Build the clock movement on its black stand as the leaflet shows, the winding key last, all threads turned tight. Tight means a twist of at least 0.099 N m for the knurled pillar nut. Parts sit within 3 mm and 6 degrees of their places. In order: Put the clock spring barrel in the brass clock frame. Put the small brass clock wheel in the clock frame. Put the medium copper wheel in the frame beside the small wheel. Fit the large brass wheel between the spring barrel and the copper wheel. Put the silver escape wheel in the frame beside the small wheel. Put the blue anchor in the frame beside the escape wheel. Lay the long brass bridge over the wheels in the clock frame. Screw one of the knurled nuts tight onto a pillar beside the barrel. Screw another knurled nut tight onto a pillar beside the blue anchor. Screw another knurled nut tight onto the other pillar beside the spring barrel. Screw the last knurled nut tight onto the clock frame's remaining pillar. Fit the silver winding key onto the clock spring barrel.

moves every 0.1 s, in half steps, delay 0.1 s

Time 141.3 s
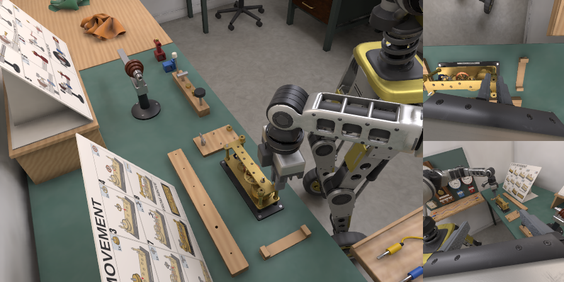C547 R516587481509535407401499490110e561612560 L527651354500600500511500401014e594589328

hold
L500500500500500500500
hold
L500500500500500500510
L500500500500500500507
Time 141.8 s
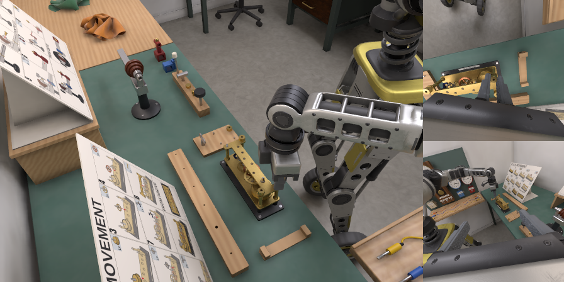C547 R516587481509535407401499490110e561612560 L527651354500600500501500400015e594589328

hold
hold
L500500500500492500500
L500500500500456500500
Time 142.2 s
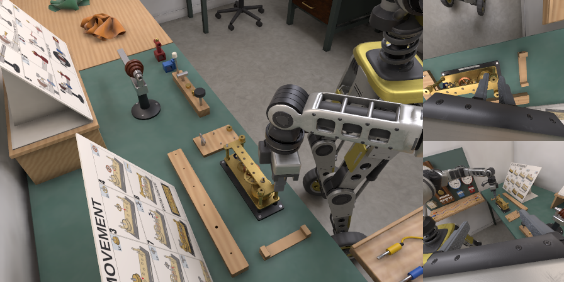C547 R516587481509535407401499490110e561612560 L527651354500600500502500400021e594589328

L500502500500418500500
L500502500500400500500
L500500500500396500500
L500500500500396500500
